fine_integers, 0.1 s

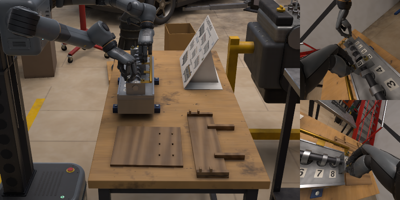R 519 -267 185, 6 -3 -100, 90 -43 7, 3, tips 17 38 122, 24 57 124, 6 57 124, -14 42 56. L 578 -58 191, 1 -7 -100, 2 100 -7, 4, tips 17 -37 123, 25 -59 124, 6 -58 124, -14 -43 56. Base. Camera 617 -1826 865, 0 89 -45, 100 1 0
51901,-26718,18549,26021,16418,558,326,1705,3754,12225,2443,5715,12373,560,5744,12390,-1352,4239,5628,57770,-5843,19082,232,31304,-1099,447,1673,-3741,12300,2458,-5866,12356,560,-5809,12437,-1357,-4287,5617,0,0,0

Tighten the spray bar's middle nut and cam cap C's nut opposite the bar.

52051,-26898,18637,28520,11396,378,0,1970,5443,11633,2342,4808,12070,560,4851,11993,-1339,4225,5658,57758,-5977,19167,5923,30870,-1051,0,1781,-5190,11791,2457,-5366,12175,560,-4943,12002,-1346,-4291,5608,-8,0,-1
